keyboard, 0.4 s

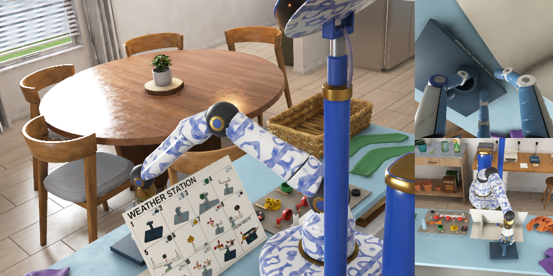R -269 1009 1345, -1 100 1, -37 0 -93, 44, tips 0 -31 147, 26 15 147, -26 15 147. Base. Camera 1048, -4 43 90, 100 10 0

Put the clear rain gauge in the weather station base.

> d1 s1
